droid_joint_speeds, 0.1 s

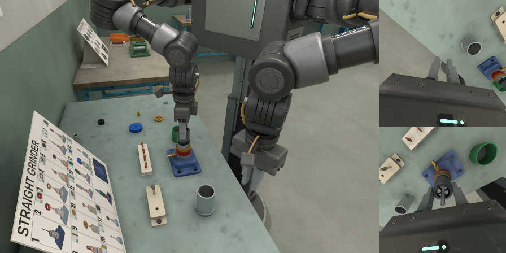R joints 88 -5 -116 114 -66 -13 80, 340 -8 137, 0 1 -100, -80 -60 0, 43. L joints 98 43 -122 122 -64 -9 -15, 422 298 181, 0 0 -100, -1 -100 0, 17. Torso joints 862. Base. Camera 822 460 607, -61 -56 -55, -68 73 2

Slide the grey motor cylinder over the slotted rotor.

[0.04, -0.03, -0.08, 0.00, 0.09, 0.00, 0.01, 0.64, 0.02, 0.01, 0.00, 0.01, -0.01, 0.02, 0.01, 0.84, -0.008, 0.000, 0.000, 0.00]
